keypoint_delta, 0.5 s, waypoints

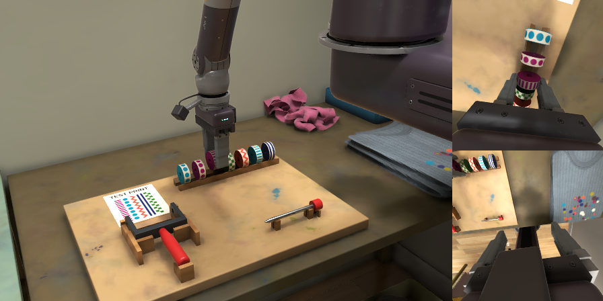R 262 215 890, 0 100 0, 86 0 51, 94. L -40 458 936, 0 100 0, -49 0 87, 42. Base. Camera 529, -2 43 90, 100 4 0

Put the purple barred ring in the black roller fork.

R501500500499500499499500499 L462454439505501493495501509 B500500500
